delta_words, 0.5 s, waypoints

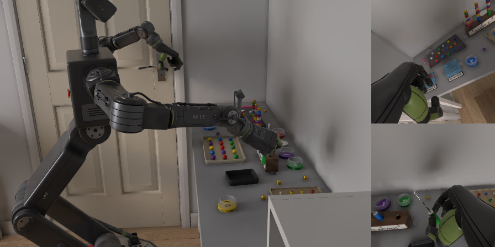R 240 533 1224, 18 79 59, 94 4 -34, 2, tips 18 34 106, 18 58 108, 7 45 63, -10 43 56, -22 42 51. L -83 414 1893, 0 100 -1, -99 0 -13, 13, tips 18 -27 106, 17 -67 108, 6 -43 74, -10 -41 66, -21 -39 60. Base. Camera 660, -1 34 94, 100 4 0

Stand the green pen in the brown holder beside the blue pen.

R right 25 up 7 away 42 tipaway 13 ccw 14 tipright 3 close 2t500503499i501496499m500500500r500500500l500500501 L right 0 close 1t500500500i500500500m500500500r500500500l500500500 B500500500
